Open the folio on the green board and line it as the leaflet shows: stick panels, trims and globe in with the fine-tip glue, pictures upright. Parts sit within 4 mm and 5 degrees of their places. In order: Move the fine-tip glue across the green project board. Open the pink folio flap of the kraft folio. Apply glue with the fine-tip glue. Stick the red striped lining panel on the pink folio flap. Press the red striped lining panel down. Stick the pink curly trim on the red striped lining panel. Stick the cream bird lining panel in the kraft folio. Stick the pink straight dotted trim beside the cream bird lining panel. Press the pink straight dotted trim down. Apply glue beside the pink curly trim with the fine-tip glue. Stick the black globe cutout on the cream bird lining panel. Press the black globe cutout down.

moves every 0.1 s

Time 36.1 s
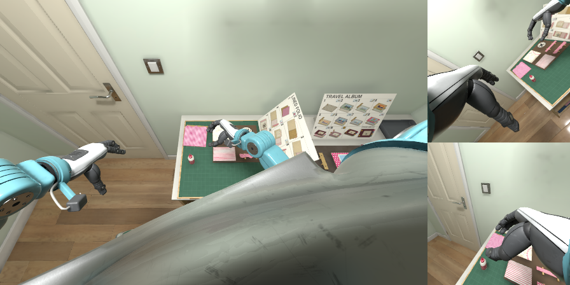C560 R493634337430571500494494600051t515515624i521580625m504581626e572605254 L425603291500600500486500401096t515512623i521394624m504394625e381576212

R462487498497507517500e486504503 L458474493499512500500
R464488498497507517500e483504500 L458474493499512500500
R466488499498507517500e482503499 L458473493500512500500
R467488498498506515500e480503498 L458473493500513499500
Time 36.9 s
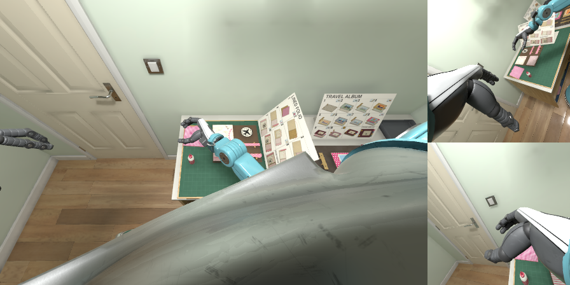C560 R469624336411544508509500600055t515512624i521582625m504582625e557608253 L389580285500600501451501413096t515512623i521394624m504394625e370546196

L488490498
L498499499499501500500
hold
hold
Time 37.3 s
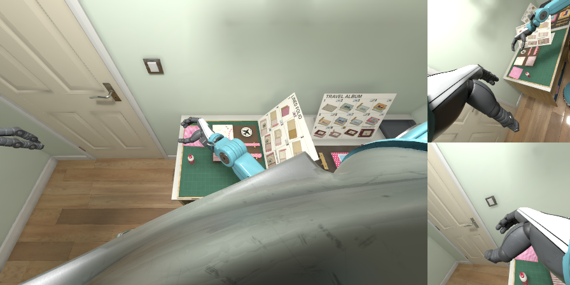C560 R469624336411544508509500600055t515512624i521582625m504582625e557607253 L388579285500600500450500414096t515512623i521394624m504394625e370545196

B502503494
B506511479
B510521461
B514529449
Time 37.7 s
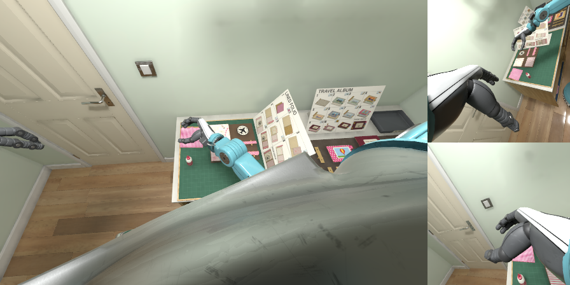C560 R469624336411544508509500600055t515512624i521582625m504582625e557607254 L387579285500600500450500414096t515512623i521394624m504394625e371545193

B516531445
B515528450
B510520463
B505510482
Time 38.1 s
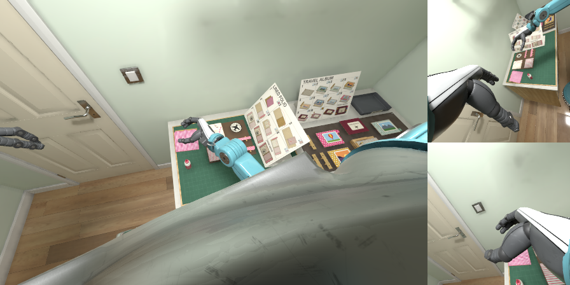C560 R470625336411545508509500600055t515512624i521582625m504582625e559607253 L388580285501600500450500414096t515512623i521394624m504394625e372545194

B502506488
B503513478
B506524460
B508532448
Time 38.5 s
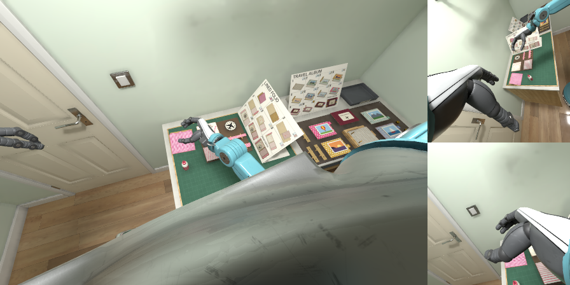C560 R469624336410544508508500600055t515512624i521582625m504582625e557607255 L387579285500600500450500414096t515512623i521394624m504394625e371545194

B509533445
B508529452
B505520467
B502509485
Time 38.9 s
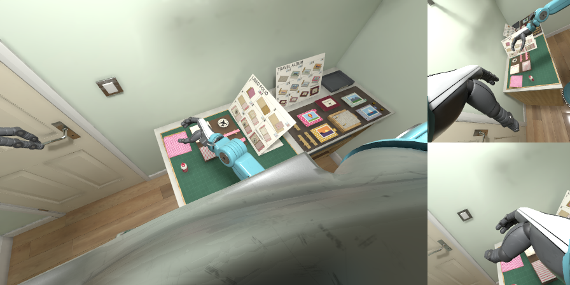C560 R469624336411544508509500600055t515512624i521582625m504582625e558607253 L388580285501600500450500414096t515512623i521394624m504394625e371545195

hold
L502499500
hold
hold
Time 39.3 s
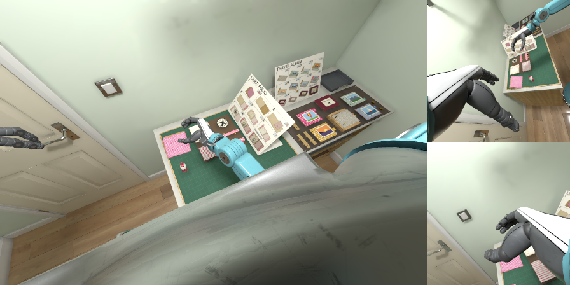C560 R469624336411544508509500600055t515512624i521582625m504582625e557607253 L388579285500600500450500414096t515512623i521394624m504394625e370545196

hold
hold
hold
hold
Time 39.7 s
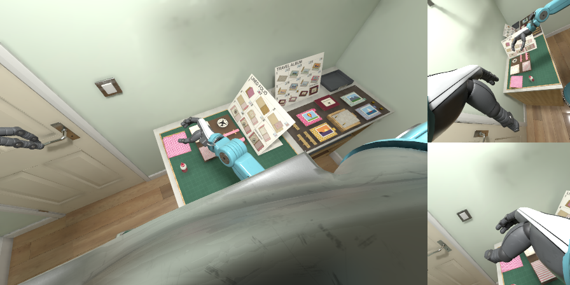C560 R469624336411544508509500600055t515512624i521582625m504582625e557607253 L388579285500600500450500414096t515512623i521394624m504394625e370545196

R500502500 L500502500
R500505500e500505500 L500505500e500506500
R500509500e500510500 L500509500e500512501
R500513500e500514500 L500513500e500516501
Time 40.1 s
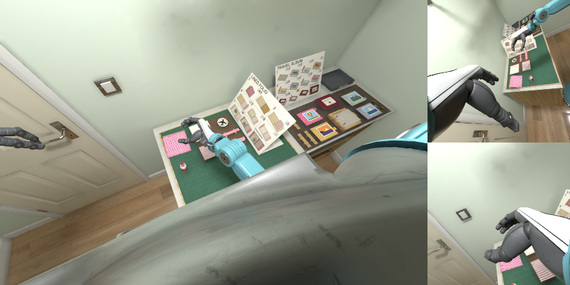C560 R469625336411544508509500600055t515512624i521582625m504582625e557607253 L388579285500600500450500414096t515512623i521394624m504394625e370545196

R500516500e500517500 L500516500e500517500
R500519500e500520500 L500520500e500520500
R500522500e500521500 L500522500e500522500
R500526500e500521500 L500525500e500523500
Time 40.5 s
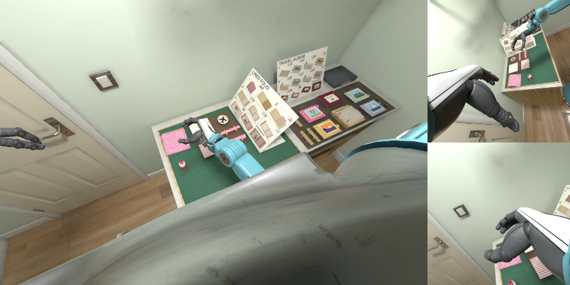C560 R469625336411544508509500600055t515512624i521582625m504582625e557606253 L388580285500600500450500414096t515512623i521394624m504394625e370545196

R500526500e500521500 L500526500e500523499
R500524500e500521501 L500524500e500522500
R500522500e500521500 L500521500e500521500
R500521500e500521500 L500520500e500521500
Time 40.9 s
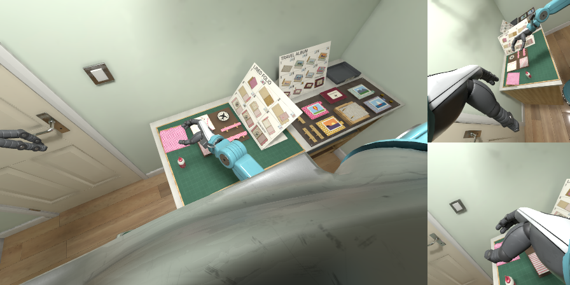C560 R469626336411544508509499600055t515512624i521582625m504582625e558606253 L388581284500600500450500414096t515512623i521394624m504394625e370545195

R500521500e500521500 L500521500e500521500
R500520500e500521500 L500520500e500521500
R500521500e500521500 L500521500e500521500
R500522500e500521500 L500522500e500521500
